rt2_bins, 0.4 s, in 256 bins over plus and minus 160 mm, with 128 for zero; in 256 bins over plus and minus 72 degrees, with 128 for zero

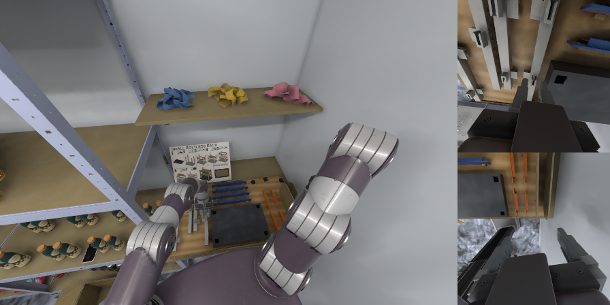R 239 -500 345, 0 0 -100, 0 -100 0, 94. L 450 -25 72, -24 5 -97, -21 -98 0, 25. Base. Camera 21 -29 976, 68 -23 -69, -32 -95 0

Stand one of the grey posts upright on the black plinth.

0 128 128 128 128 128 128 0 123 129 109 128 128 128 187 128 128 128
